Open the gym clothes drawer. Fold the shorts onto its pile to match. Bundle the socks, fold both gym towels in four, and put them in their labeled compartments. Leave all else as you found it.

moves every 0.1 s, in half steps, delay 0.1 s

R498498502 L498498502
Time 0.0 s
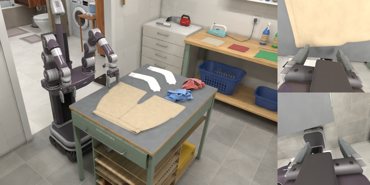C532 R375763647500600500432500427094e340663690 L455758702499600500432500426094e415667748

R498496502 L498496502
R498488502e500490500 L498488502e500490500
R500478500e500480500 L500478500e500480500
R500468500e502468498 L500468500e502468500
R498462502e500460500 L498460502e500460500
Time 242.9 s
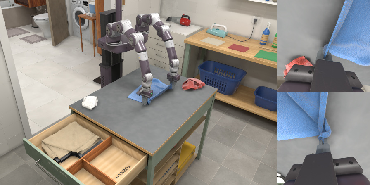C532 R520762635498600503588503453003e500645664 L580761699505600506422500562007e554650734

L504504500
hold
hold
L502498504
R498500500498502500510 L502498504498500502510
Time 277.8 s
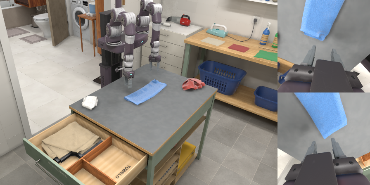C532 R488739662501600491543491410051e486612672 L544738737505600492406507533054e537612750

R536486519512534499500 L522472516511476507503
R536492519510536499500 L521472514509478505500
R534496519506536499500 L521474514504482502500
R534498521502538500500 L521476512502488500500
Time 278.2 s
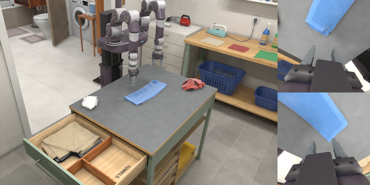C532 R496737666500600499518499402056e492610675 L548732739500600499401500515057e543606749

R534498523500538500500 L521474512500490500500
R536498525500538500500 L525474512500488500500
R539498526500536500500 L527476509500488500500
R541498528500536498500 L527478508500488500500
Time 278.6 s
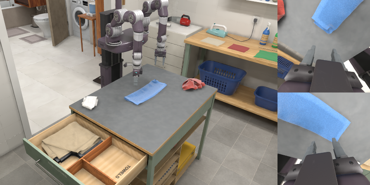C532 R504737671500600500490500400056e499610678 L554727741500600500400500506057e548600751

R541498530500538498500 L527478508500490498500
R543496532500538500500 L529478509500490498500
R543498534500538500500 L531478507500488500500
R545498534500538500500 L533478507500488500500
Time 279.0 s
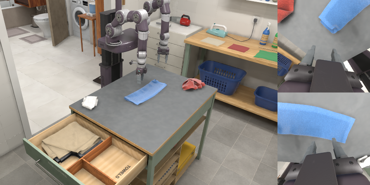C532 R513737677500600500464500407056e506610683 L559722742500600500400500498057e550596755

R545498534500536498500 L531480505502490500500
R537498529500528498500 L525484506502492500500
R526498520500520498500 L516490504500494500500
R511498511500510500500 L508494501
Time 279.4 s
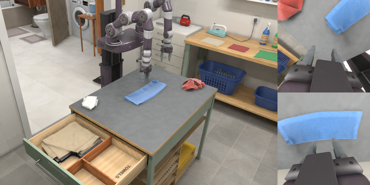C532 R522737684500600499441499419056e514610689 L566718743500600500400500491057e552594758

Re504500502 Le511496491
R498498500 L498498500
hold
hold
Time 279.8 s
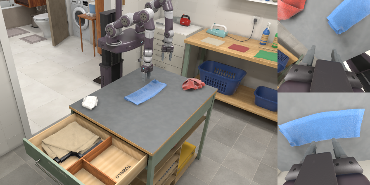C532 R524737685500600499438499422056e516610690 L567718743500600500401500489057e554593758

R504522502
R510548501500500500503
R516570498
R518578498500500498503
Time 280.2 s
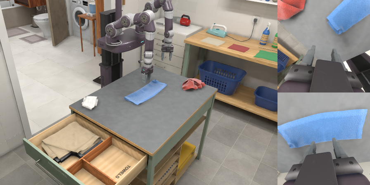C532 R525742685499600500438499422059e518615690 L567718743500600500401500489057e554593758

R516574498
R512562501
R506548501
R502536500
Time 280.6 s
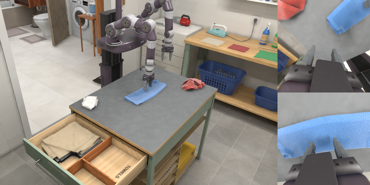C532 R528757684500600500438500422062e521630690 L567718743500600500401500489057e554593758

R500528500
R500522500
R500512500
R498506500
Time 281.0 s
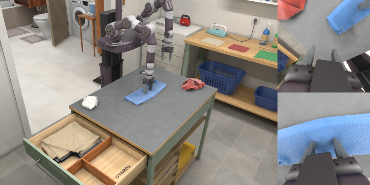C532 R529764684500600500438500422062e521637690 L567718743500600500401500489057e554593758

hold
hold
R500506500500500500493
hold
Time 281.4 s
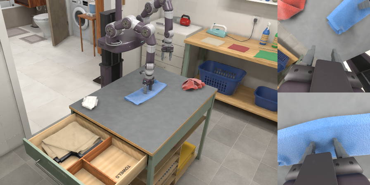C532 R529764684500600500438500422062e520637689 L567718743500600500401500489057e554593758

hold
hold
R498506500500500500493
hold
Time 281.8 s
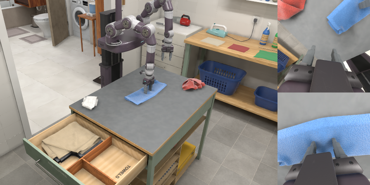C532 R529764684500600500438500422048e521637689 L567718743500600500401500489057e554593758

R498506502500500500492
hold
R496506500500500500493
hold
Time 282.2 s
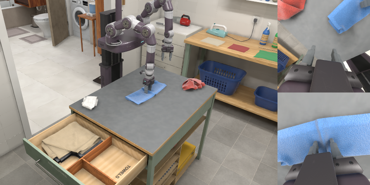C532 R529764684500600500438500422034e521637690 L567718743500600500401500489057e554593758

R496506502500500502493
hold
R496506502500500500492
hold
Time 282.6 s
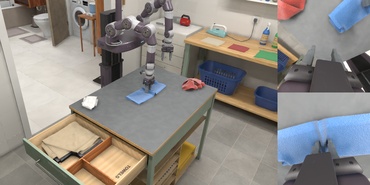C532 R529764684500600500438500422020e521637689 L567718743500600500401500489057e554593758

R496506500500500500493
hold
R498506502500500500492
R496506502500500500492
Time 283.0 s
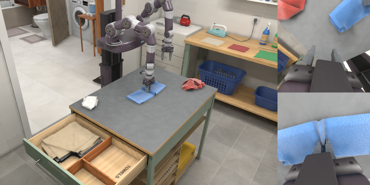C532 R529764684500600500438500422010e521637689 L567718744500600500401500489057e554593758

R496506502500500500495
R498506502500500502495
R498506502500500502495
R498506502500500500495
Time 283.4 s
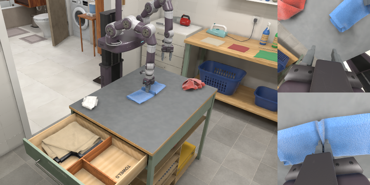C532 R529764684500600500438499422009e521637689 L567718743500600500401500489057e554593758

hold
hold
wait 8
R498498502
R498488502
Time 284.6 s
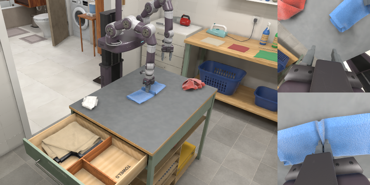C532 R529764684500600500437500422009e521637689 L567718743500600500401500489057e554593758

R498470502
R496454502
R496440502
R494436503
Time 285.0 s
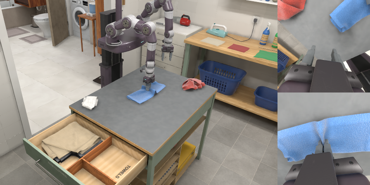C532 R529758684500600500437500422008e521631690 L567718743500600500401500489057e554593758

R494440503
R494450501
R496456500502498500500
R494454501
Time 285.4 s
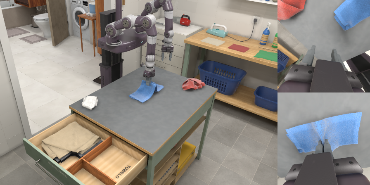C532 R529746684501600500438500422008e520619690 L567718743500600500401500489057e554593758

R492438501500500502500
R492424497e470434519 Le500500498
R491420493
R478408484
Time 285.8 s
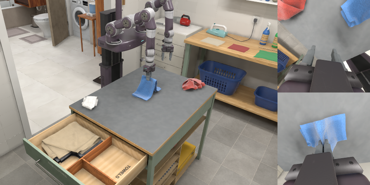C532 R529735684503600501438502422008e517609690 L567717743500600500401500489057e554593758

R466392463
R457412452
R453432444
R450450438
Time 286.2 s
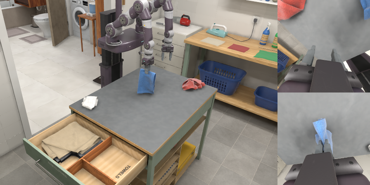C532 R523716678501600500438501422008e504593692 L567718744500600500401500489057e553593758

R450472438498500502500
R452488440
R452498442
R450500440498500502500
